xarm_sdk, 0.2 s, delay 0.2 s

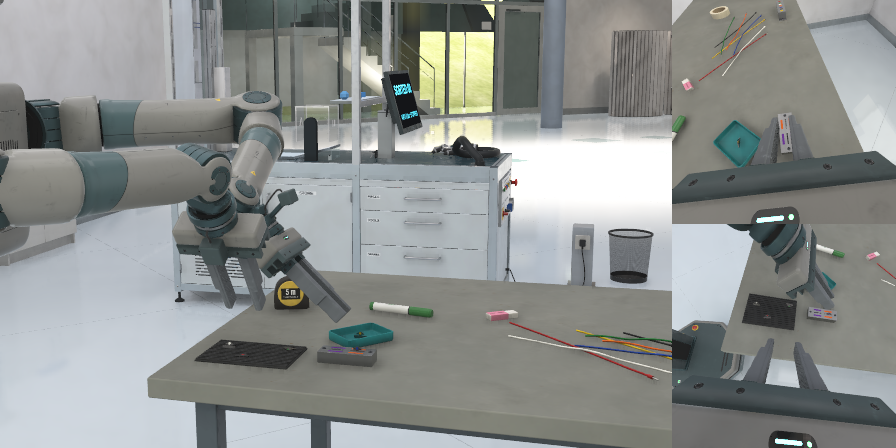R 585 -70 144, 5 56 -83, 100 -9 0, 38. L 704 79 88, 72 -7 -69, -9 -100 0, 19. Camera 1003 -1375 507, -20 96 -18, 98 20 -1
right.set_servo_cartesian([585.3, -70.2, 143.5, 180.0, -34.0, 85.1])
right.set_gripper_position(250)
left.set_servo_cartesian([704.3, 79.5, 88.1, 179.7, -46.3, -4.9])
left.set_gripper_position(125)

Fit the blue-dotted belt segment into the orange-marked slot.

right.set_servo_cartesian([585.2, -69.7, 143.7, 179.9, -34.1, 85.1])
left.set_servo_cartesian([685.8, 81.3, 106.7, 179.8, -46.1, -4.8])
